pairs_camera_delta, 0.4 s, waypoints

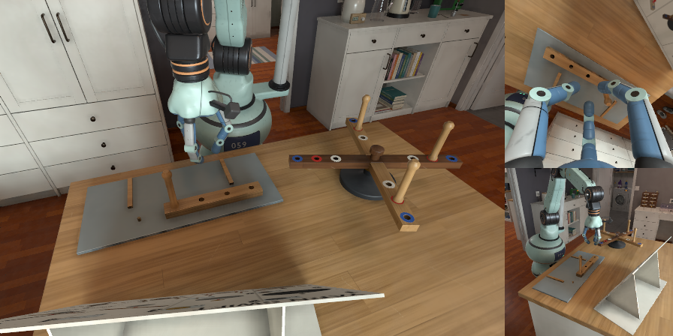R -98 -37 552, 1 78 63, -94 22 -26, 32, tips 0 -24 147, 21 12 146, -21 12 147. Base. Camera 515, 0 -78 -63

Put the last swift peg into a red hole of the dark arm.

position x=-89 y=+24 z=+27 rotation rx=+0.0 ry=-0.2 rz=+0.3 grip=-1 thumb thumb_x=+0 thumb_y=+0 thumb_z=+0 index index_x=+0 index_y=+0 index_z=+0 middle middle_x=+0 middle_y=-1 middle_z=+0
